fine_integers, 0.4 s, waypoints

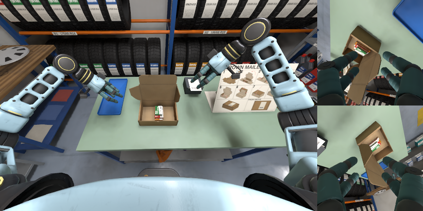R 493 -180 1162, 1 50 -87, -80 52 29, 47, tips 19 -32 131, 19 32 131, -19 32 131, -19 -32 131. L 478 218 1075, 4 -56 -83, 80 51 -31, 47, tips 18 31 131, 19 -31 131, -19 -31 131, -19 31 131. Base. Head 0 55. Camera 126 0 1490, 57 0 -82, 0 -100 0
49295,-17964,116237,-12701,25210,6707,4724,1859,-3172,13130,1857,3172,13118,-1857,3231,13144,-1857,-3166,13112,47803,21800,107544,12257,24613,-7264,4654,1849,3148,13071,1857,-3125,13098,-1857,-3113,13115,-1857,3087,13063,0,0,0,15,9586

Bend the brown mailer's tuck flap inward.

54108,-10251,117377,-17140,20093,7083,4542,1859,-3105,13120,1857,3009,13031,-1857,3136,13058,-1857,-3008,13025,53076,19624,107646,15865,18909,-8420,4692,1849,3097,13069,1857,-3212,13089,-1857,-3228,13106,-1857,3177,13053,5,-11,2,20,9586
